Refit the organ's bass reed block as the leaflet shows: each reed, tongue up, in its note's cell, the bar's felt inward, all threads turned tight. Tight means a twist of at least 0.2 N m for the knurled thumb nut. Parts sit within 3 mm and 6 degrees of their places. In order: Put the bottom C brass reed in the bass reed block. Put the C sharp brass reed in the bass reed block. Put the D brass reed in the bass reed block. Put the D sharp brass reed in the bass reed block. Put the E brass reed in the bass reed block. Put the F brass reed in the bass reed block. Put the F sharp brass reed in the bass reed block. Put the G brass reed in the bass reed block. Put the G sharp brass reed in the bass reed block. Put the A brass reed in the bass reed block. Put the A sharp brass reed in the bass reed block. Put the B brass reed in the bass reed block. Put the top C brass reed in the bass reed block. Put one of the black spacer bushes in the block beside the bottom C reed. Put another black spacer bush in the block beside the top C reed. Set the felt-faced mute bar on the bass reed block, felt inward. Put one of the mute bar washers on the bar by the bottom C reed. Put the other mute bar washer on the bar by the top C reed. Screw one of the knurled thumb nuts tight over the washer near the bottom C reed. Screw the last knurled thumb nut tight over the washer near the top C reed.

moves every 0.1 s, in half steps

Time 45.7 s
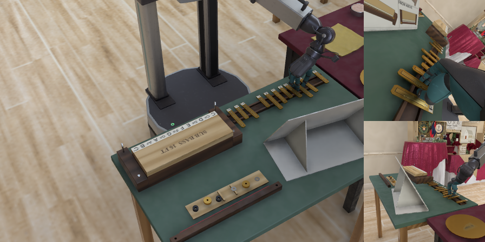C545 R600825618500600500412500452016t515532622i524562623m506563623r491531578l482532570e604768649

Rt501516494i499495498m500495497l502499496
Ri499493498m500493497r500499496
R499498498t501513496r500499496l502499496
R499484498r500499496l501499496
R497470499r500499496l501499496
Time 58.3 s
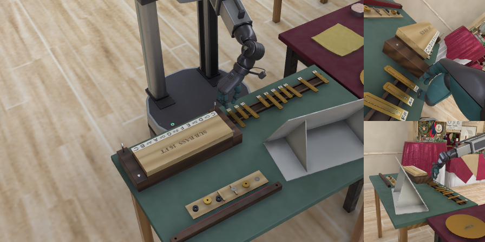C545 R526817588500600500412500452020t515530622i524565623m506565623r492532578l482532570e540759627

R518526452
R518526457
R512526470
R505526485
R500522496499500498500
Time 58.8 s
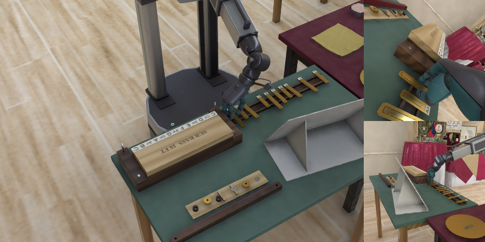C545 R530823580499600500412499452018t515530622i524565623m506561622r492532578l482532570e544765618

R497522499
R495518498501500497500m500505501
Rm500506501
Rm500507502
Rm500508502
R495514498
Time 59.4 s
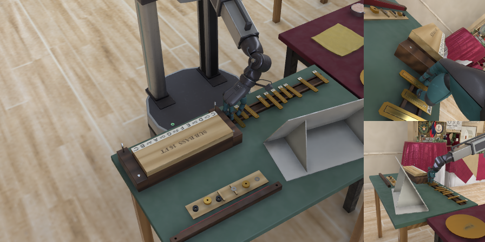C545 R530824580497600498412497453018t515530622i524565623m506562622r492532578l482532570e545767618

R497512499501500497500m500508502
R498510501500500500500m501509501
R501506502497500503500
R503504501496500506500
R503506501
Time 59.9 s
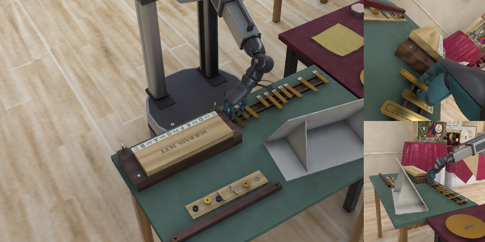C545 R530824580492600495412491453021t515530622i524565623m507568623r492532578l482532570e548769620

R501508502m500503501
R500508500m500501501
Rm499500500
Rm499498500
Rm499497500
